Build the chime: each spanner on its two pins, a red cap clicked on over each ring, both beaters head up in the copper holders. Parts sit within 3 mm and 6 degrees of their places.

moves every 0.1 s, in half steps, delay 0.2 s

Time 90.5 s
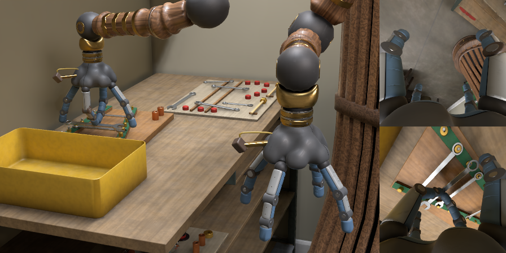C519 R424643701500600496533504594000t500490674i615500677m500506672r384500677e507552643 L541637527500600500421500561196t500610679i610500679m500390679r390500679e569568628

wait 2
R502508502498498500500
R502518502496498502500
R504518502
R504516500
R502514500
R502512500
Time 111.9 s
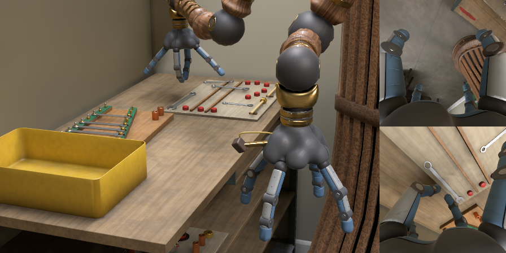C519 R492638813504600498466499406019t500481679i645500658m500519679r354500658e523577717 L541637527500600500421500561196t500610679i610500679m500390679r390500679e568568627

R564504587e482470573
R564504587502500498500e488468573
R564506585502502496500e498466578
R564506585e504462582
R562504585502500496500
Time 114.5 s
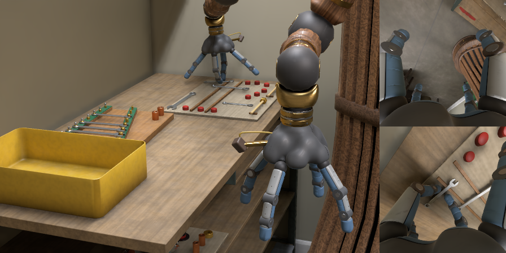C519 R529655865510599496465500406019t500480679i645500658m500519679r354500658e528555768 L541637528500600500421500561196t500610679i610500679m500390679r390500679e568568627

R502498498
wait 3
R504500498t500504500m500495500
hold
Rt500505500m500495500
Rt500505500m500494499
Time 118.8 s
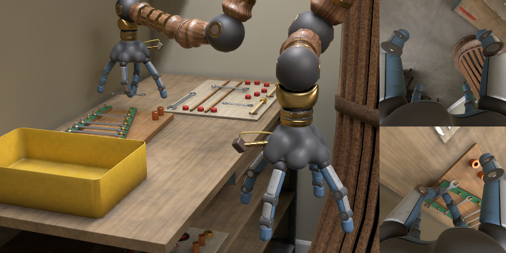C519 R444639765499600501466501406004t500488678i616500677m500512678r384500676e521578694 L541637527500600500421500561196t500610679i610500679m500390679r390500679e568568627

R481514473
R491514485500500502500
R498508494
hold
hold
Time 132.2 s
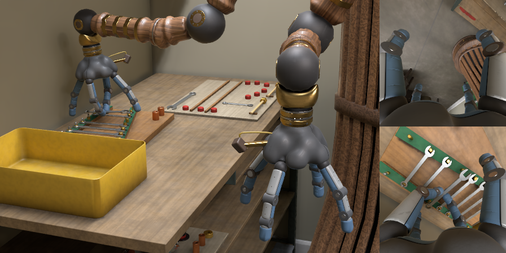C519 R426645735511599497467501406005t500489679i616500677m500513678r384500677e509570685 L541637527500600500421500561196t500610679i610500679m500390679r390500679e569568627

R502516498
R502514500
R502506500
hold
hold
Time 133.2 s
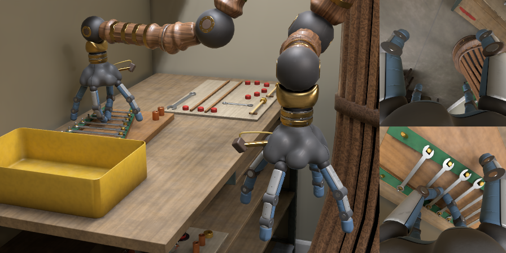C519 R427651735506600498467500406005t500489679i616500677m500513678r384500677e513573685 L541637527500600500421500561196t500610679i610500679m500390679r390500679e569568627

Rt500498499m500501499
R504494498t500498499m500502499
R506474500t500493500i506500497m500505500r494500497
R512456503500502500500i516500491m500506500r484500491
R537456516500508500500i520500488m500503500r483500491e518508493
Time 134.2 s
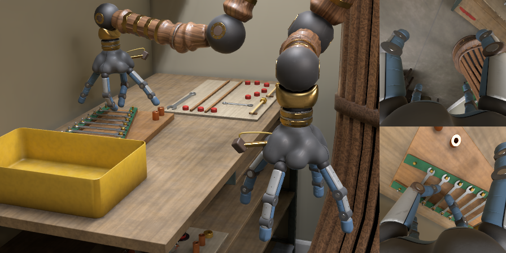C519 R439641741505600499458501409021t500480679i640500662m500521679r363500665e523578685 L541637527500600500421500561196t500610679i610500679m500390679r390500679e569568627

R600488545500522500500e578524534
R600490543500524500500e586522547
R592490541498520500500
R584492538498516500500
R582496538500516500500e600506579
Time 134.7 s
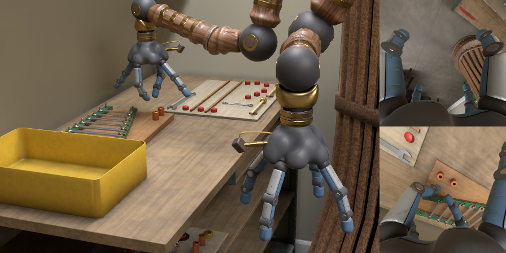C519 R465637753503600499440501420021t500480679i646500658m500521679r354500658e548586695 L541637527500600500421500561196t500610679i610500679m500390679r390500679e568568627

R588498539500516500500e606496578
R596500541498518500500
R598502543498518502500
R600506543498518502500
R602508543500520500500e595478529
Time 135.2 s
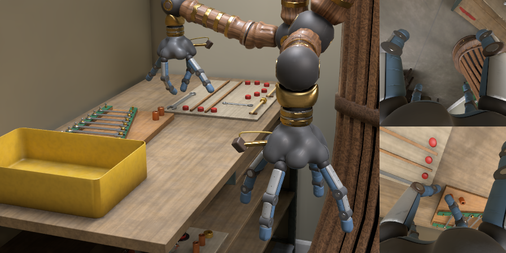C519 R488636764503600500428502430021t500480679i645500658m500521679r354500658e577586716 L541636528500600500421500561196t500610679i610500679m500390679r390500679e568568627

R602508545500524500500e589476519
R600508545500524502500
R598508543500522502500
R594508541500520500500
R588508539500518500500
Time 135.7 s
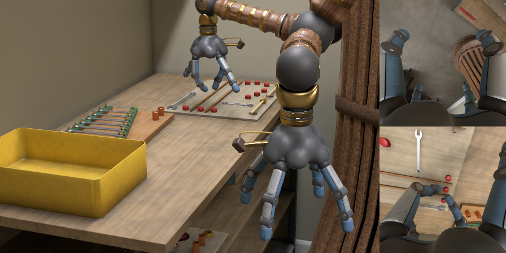C519 R515639777501600500415501447021t500480679i645500658m500521679r354500658e603580722 L541637527500600500421500561196t500610679i610500679m500390679r390500679e568568627

R574508534500516500500
R557506525500512500500
R539502516500508500500
R526500509
R512500503502502500500
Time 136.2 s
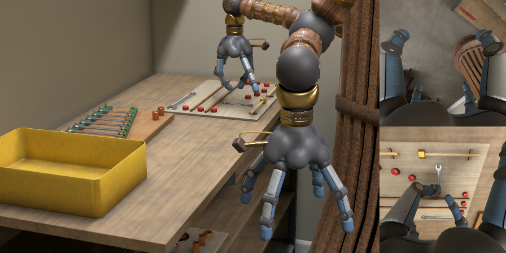C519 R537641787500600500408500461021t500480679i645500658m500521679r354500658e615576719 L541637527500600500421500561196t500610679i610500679m500390679r390500679e568568627

hold
R502498500
hold
Rt500498501m500501501
Rt500482506i494500505m500517506r507500505
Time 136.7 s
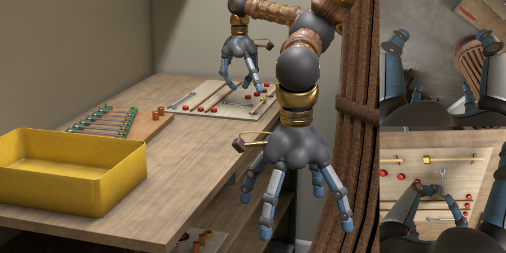C519 R540641788500600500407500463021t500480679i645500658m500521679r354500658e617575718 L541637527500600500421500561196t500610679i610500679m500390679r390500679e568568627

Rt500453509i482500513m500548509r519500513
Rt500430503i471500518m500569504r529500517
Rt500434495i471500516m500567496r528500515
Rt500459492m500547491
Rt500480494
Rt500492497
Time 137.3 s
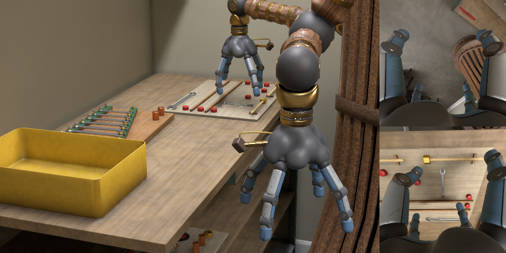C519 R540641788500600500407500463156t500410685i619500675m500585686r381500675e617575718 L541637527500600500421500561196t500610679i610500679m500390679r390500679e568568627

hold
Rt500499499
Rt500501499i500500499m500499499r501500500
Rt500521507i484500505m500484505r516500505
Rt500524507
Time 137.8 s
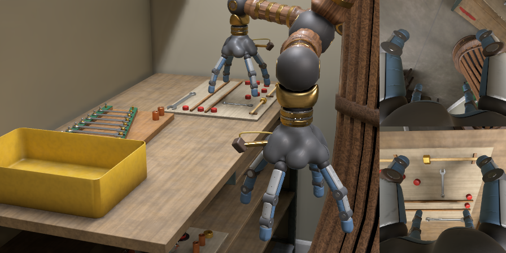C519 R540641788500600500407500463195t500390679i610500679m500609679r390500679e617575718 L541637527500600500421500561196t500610679i610500679m500390679r390500679e568568627

Rt500525506i484500504m500484504r516500504
Rt500525504i484500503m500484503r516500503
Rt500525502i484500502m500484502r516500502
Rt500525501i484500502m500484502r516500502
Rt500525498i484500501m500484501r516500501
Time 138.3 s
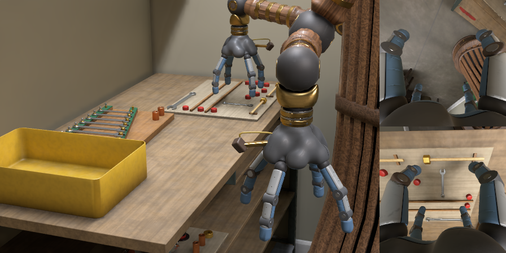C519 R540641788500600500407500463149t500421687i591500684m500590684r409500684e617575718 L541637527500600500421500561196t500610679i610500679m500390679r390500679e568568627

Rt500525496i484500500m500484500r516500500
Rt500525495i484500500m500484500r516500500
Rt500520493i484500499m500484499r516500499
Rt500513494i484500498m500484498r516500498
Ri484500498m500484498r516500498
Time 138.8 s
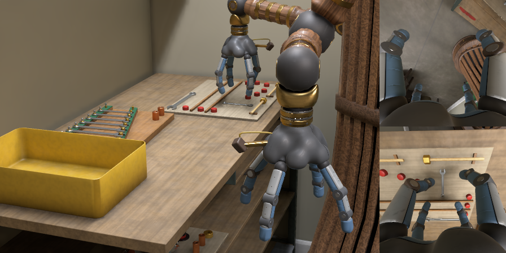C519 R540641788500600500407500463083t500463685i566500686m500565686r434500686e617575718 L541637527500600500421500561196t500610679i610500679m500390679r390500679e568568627

R502502498t500501499i477500494m500476494r524500494
R502510498i479500495m500478495r521500495
R504518500i484500496m500483496r517500496
R504520500i491500498m500491498r509500498
R502520498i493500499r506500499
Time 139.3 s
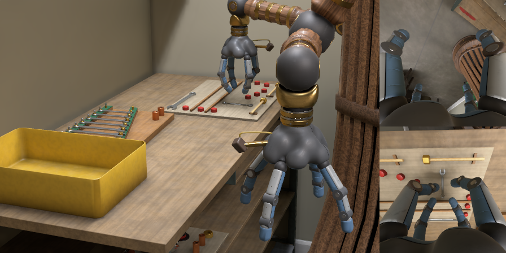C519 R539642788500600500407500463044t500475679i541500682m500539682r460500682e617575718 L541637527500600500421500561196t500610679i610500679m500390679r390500679e568568627

R502516498500500502500t500499500i497500500
R502510500i497500500
R502504500
Ri499500500
hold
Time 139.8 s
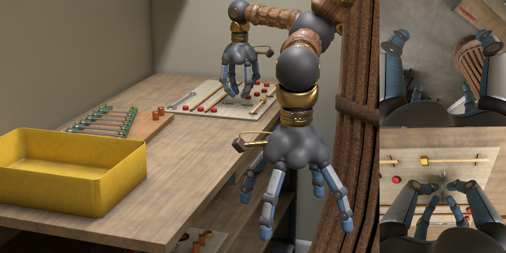C519 R540648788500600500407500463033t500474679i527500679m500526679r474500679e617575718 L541637527500600500421500561196t500610679i610500679m500390679r390500679e568568627

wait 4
R502516500
R500534500500498500500
R500534500
R502522500500500500500
R504510498
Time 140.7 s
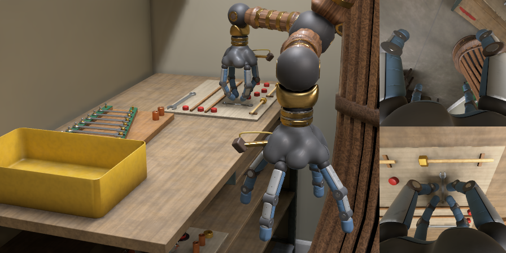C519 R539652789500600500407500463033t500474679i526500679m500526679r474500679e616576718 L541637527500600500421500561196t500610679i610500679m500390679r390500679e568568627

R502502498
hold
hold
R502500500t500503500i497500500m500497500r502500500
R502502500t500505500i495500500m500495500r505500500
Rt500505500i495500500m500495500
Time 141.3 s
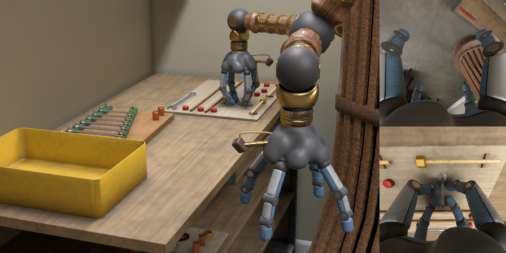C519 R539655789500600500407500463033t500474679i526500679m500526679r474500679e615576718 L541637527500600500421500561196t500610679i610500679m500390679r390500679e568568627

Rt500505500i495500500m500495500r505500500
Rt500505500i495500500m500494500r505500500
Rt500505500i495500500m500494500r505500500
Rt500505500i494500500m500493499r505500500
Rt500505500i494500500m500493499r505500500
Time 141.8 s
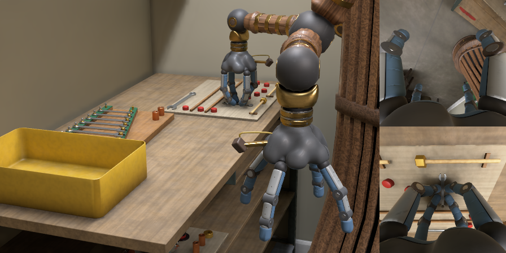C519 R539655789500600500407500462020t500481679i520500679m500521680r480500679e615576718 L541637527500600500421500561196t500610679i610500679m500390679r390500679e568568627

Rt500505500i494500500m500493500r506500500
Rt500506500i493500500m500494500r506500500
Rt500506499i492499498m500494499r506500499
R502502500t500506499i492499498m500493499r507500499
Rt500504497i492499495m500492496r507500496
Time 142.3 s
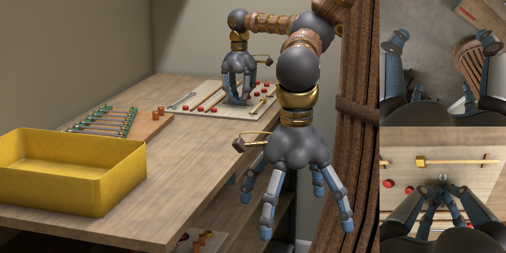C519 R539655789500600500407500463005t500488680i514501681m500513680r487500680e615576718 L541637527500600500421500561196t500610679i610500679m500390679r390500679e568568627

Rt500507495i487499492m500487492r512500492
Rt500510493i483500489m500483489r516500489
hold
R504498500m499484490
R502476498
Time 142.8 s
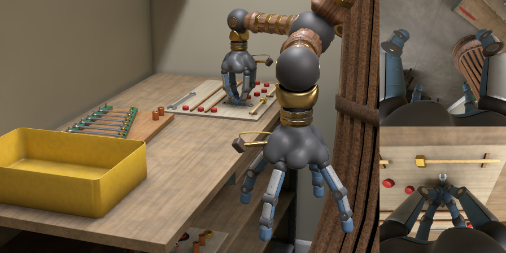C519 R539655789500600500407500463002t500490679i512501680m501511680r488499680e615576718 L541637527500600500421500561196t500610679i610500679m500390679r390500679e568568627

R494452498
R468444492e476510505
R441448485500498500500e452520507
R419454482
R409458479
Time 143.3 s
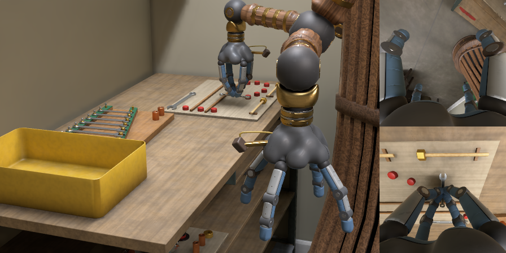C519 R534646788500600500407500462002t500490679i512501680m501511680r488499680e614577719 L542637527500600500421500561196t500610679i610500679m500390679r390500679e568568627

R405462479500498500500
R405466479
R403474477500498500500
R407482477
R431490482502498500500
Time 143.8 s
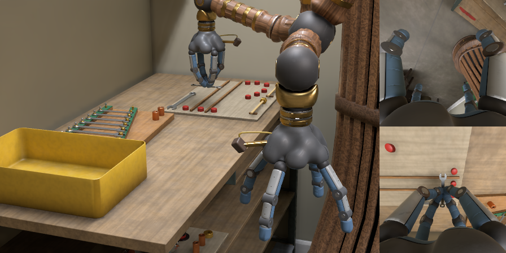C519 R511636783500600500408500461002t500490679i512501680m501511680r488499680e592584720 L541637528500600500421500561196t500610679i610500679m500390679r390500679e568568627

R456494490
R470494494
R470496494e425506448
R470498490e402504425
R469498488e398496425
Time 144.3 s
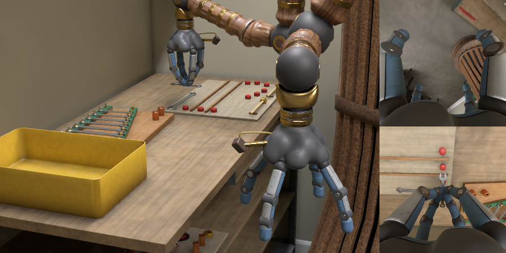C519 R492634779500600500408500460002t500490679i512501680m501511680r488499680e570587713 L541637527500600500421500561196t500610679i610500679m500390679r390500679e568568627

R453498487502498500500e395488436
R429500484
R413500481
R403500481502498500500
R399502479e407466477
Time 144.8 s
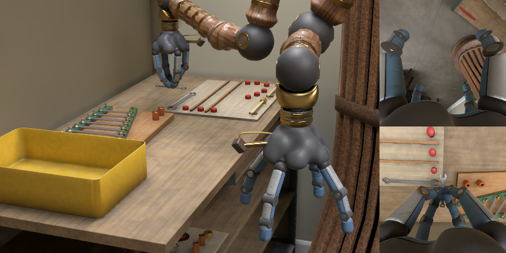C519 R478634775500600499409500459002t500490679i512501680m501511680r488499680e543586696 L541637527500600500421500561196t500610679i610500679m500390679r390500679e568568627

R399506479502498500500e407460475
R401510477e419462482
R407510479e432466492
R419512482502498502500e446470499
R435514487e460476502
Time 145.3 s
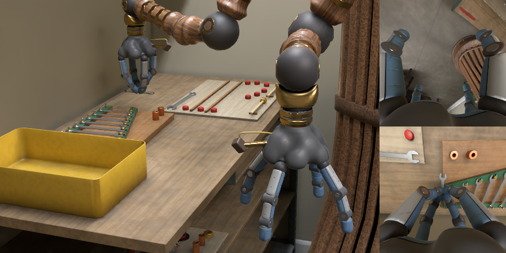C519 R450637769501600499409500458002t500490679i512501680m501511680r488499680e517576690 L541637527500600500421500561196t500610679i610500679m500390679r390500679e568568627

R456516490e474484503
R478516495e488492501
R492514498
hold
hold
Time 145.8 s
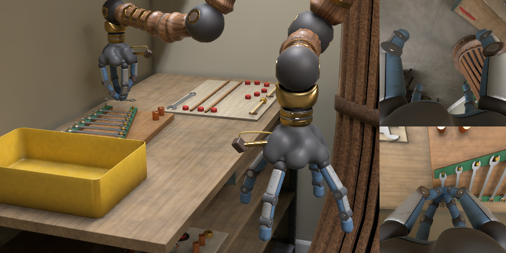C519 R436642766501600499410500457002t500490679i512501680m501511680r488499680e507570690 L541637527500600500421500561196t500610679i610500679m500390679r390500679e569568627

hold
hold
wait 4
R502508498500496498500
R500516498500494498500
R500518498
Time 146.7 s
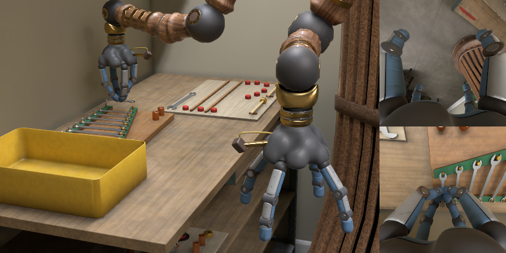C519 R436642766500600499410500457002t500490679i512501680m501511680r488499680e507570691 L541637527500600500421500561196t500610679i610500679m500390679r390500679e568568627

R502516498
R502514498
R504510500
R504506500
hold
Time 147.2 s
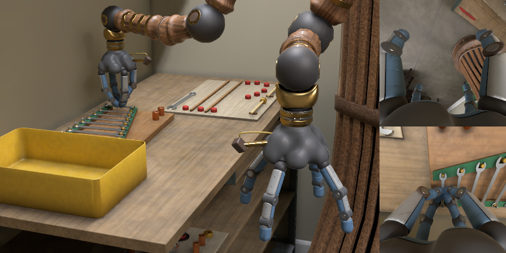C519 R436647766501600499411501454002t500490679i512501680m501511680r488499680e508571692 L541637527500600500421500561196t500610679i610500679m500390679r390500679e568568627

Ri483499490
hold
Ri484499490r515501491
R502498498t500503497i491499494m499492494r508501494
Rt500488500i506499497m499507497r494501497
Rt500484501i518499500m499518500r484501499
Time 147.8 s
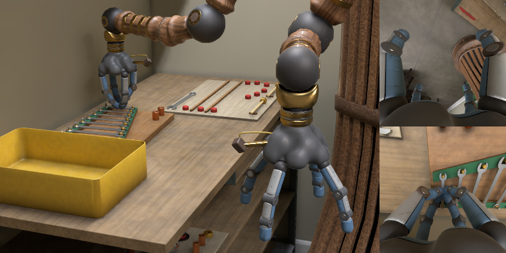C519 R436649766501600499411501454002t500490679i512501680m501511680r488499680e508571692 L541637527500600500421500561196t500610679i610500679m500390679r390500679e568568627

R502498500t500486501i518499500m500518500r483501500
Rt500491500i513500501
R502494500i505500500m500505500r494500501
R506476500i501500500m500501501r499500501
R510460503500504500500t500499500
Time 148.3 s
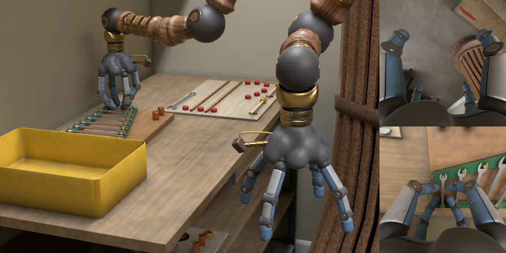C519 R436649766501600499411501454035t500474679i528500679m500528678r472500678e508571692 L541637527500600500421500561196t500610679i610500679m500390679r390500679e568568627

R521464511500516500500
R531476520500528500500e494496496
R537486524500534500500e494496496
R539486524500534500500
R541488524500534500500
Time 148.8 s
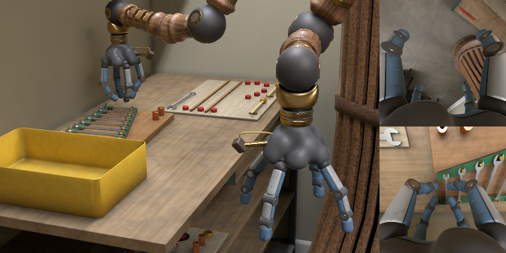C519 R440642769501600499406501465038t500471679i529500679m500529679r471500679e508571691 L541637527500600500421500561196t500610679i610500679m500390679r390500679e568568627

R541488526500536500500
R541490526500536498500
R541490526500534498500
R541492526500534500500
R541494526500534500500e492494500
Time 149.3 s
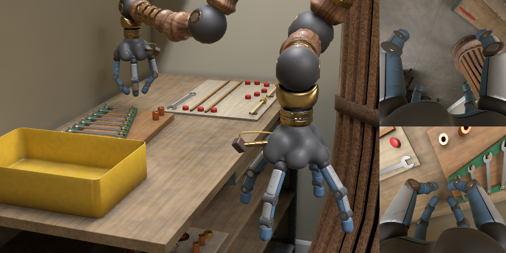C519 R450639776501600499400501498038t500471679i529500679m500529679r471500679e509571691 L541637527500600500421500561196t500610679i610500679m500390679r390500679e568568627

R541494526502536500500e490492499
R541496524502536500500e492494502
R541498524500534498500
R541498526500534498500
R541500526500534500500
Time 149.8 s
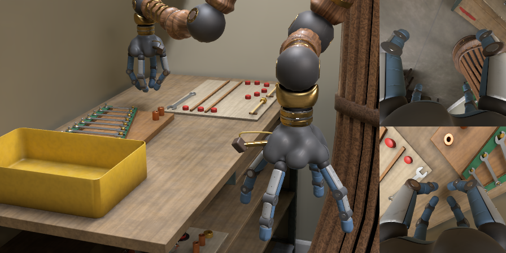C519 R461638784500600499405500532038t500471679i529500679m500529679r471500679e508570691 L541637527500600500421500561196t500610679i610500679m500390679r390500679e568568627

R541502526502536500500
R541504524502536500500
R541504524500534500500
R541506526500534500500e483492511
R541510526502534500500e483490511
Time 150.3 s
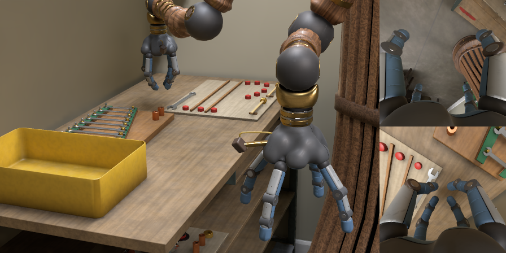C519 R471639791500600500422500562038t500471679i529500679m500529679r471500679e506569693 L541637527500600500421500561196t500610679i610500679m500390679r390500679e568568627

R539510524502534500500
R539510524500534500500
R535512522500534500500
R529512518500530500500
R523512513502524498500
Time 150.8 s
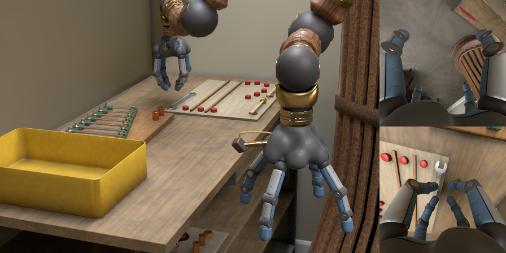C519 R482642798500600499446500584038t500471679i529500679m500529679r471500679e503567697 L541637527500600500421500561196t500610679i610500679m500390679r390500679e568568627

R521512511502516498500
R516514509500508500500
R512516507
R506510502
hold
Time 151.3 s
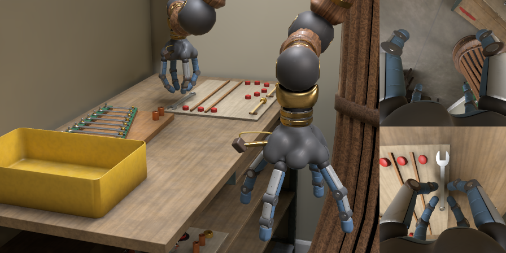C519 R487646802500600500464500593038t500471679i529500679m500529679r471500679e502567700 L541637527500600500421500561196t500610679i610500679m500390679r390500679e568568627

hold
hold
hold
hold
hold
R504516498
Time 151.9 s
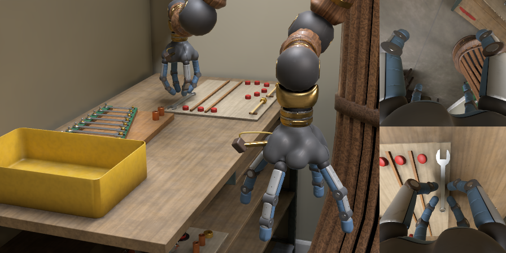C519 R488648803500600500464500593038t500471679i529500679m500529679r471500679e502567700 L541637527500600500421500561196t500610679i610500679m500390679r390500679e568568627

R504534498502502500500
R504532500
R502522498
R504510498e496498502
hold
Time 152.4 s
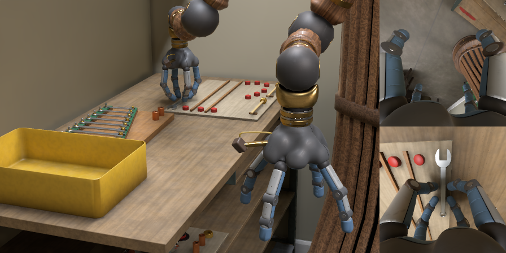C519 R488654803500600500465500594038t500471679i529500679m500529679r471500679e504568701 L541637527500600500421500561196t500610679i610500679m500390679r390500679e568568627

hold
R502500500t500503500i498500500m500496500r503500500
Rt500505500i495500500m500494500r505500500
Rt500505500r506500500
Rt500505500i495500500m500494500r506500500
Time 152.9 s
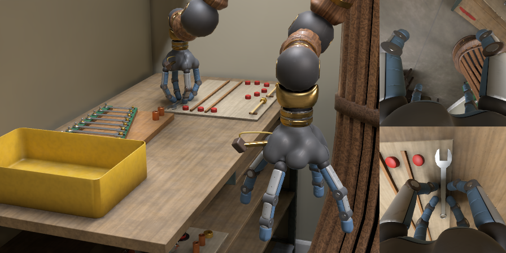C519 R488655803500600501465500594035t500473679i528500679m500527679r472500679e504568701 L541637527500600500421500561196t500610679i610500679m500390679r390500679e568568627

Rt500505500i495500500m500494500r506500500
Rt500505500i495500500m500494500r506500500
Rt500505500i495500500m500493499r506500500
Rt500505500i495500500m500498499r506500500
Rt500501500i494500500r502501499
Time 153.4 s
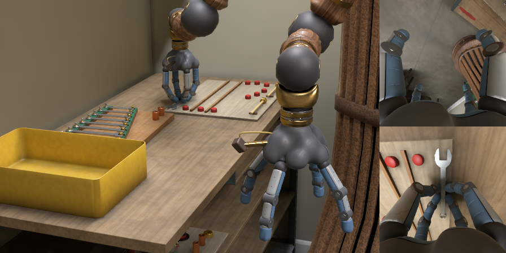C519 R488655803500600501465499594020t500481679i521500679m500521680r481500680e504568701 L541637527500600500421500561196t500610679i610500679m500390679r390500679e568568627

Rt500503498i495500497m499493496r506501496
Rt500505497i492499495m499488495r509501495
Rt500505497i493499495m500490496
Ri494499496m499491496r508501496
Rt500504498i493499496m498491495r509502495
